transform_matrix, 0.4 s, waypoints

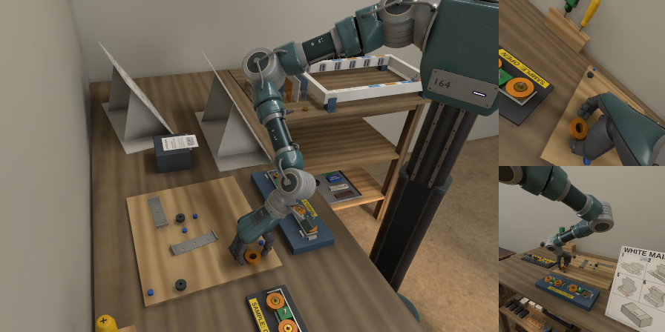R 489 -229 26, -1 0 -100, 87 -49 -1, 45, tips 15 17 124, 24 77 125, 7 77 125, -10 40 66, -21 39 60. Base. Camera 968 119 754, -63 -49 -60, -64 77 4
matrix: 0.492 0.871 -0.006 0.489 0.871 -0.492 0.000 -0.229 -0.003 -0.006 -1.000 0.026; gripper: 0.045; thumb: 0.015 0.017 0.124; index: 0.024 0.077 0.125; middle: 0.007 0.077 0.125; ring: -0.010 0.040 0.066; little: -0.021 0.039 0.060
base: 0.000 0.000 0.000

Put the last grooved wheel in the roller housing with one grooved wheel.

matrix: 0.492 0.871 -0.006 0.488 0.871 -0.492 0.000 -0.229 -0.003 -0.005 -1.000 0.026; gripper: 0.029; thumb: 0.015 0.025 0.124; index: 0.024 0.068 0.125; middle: 0.007 0.068 0.125
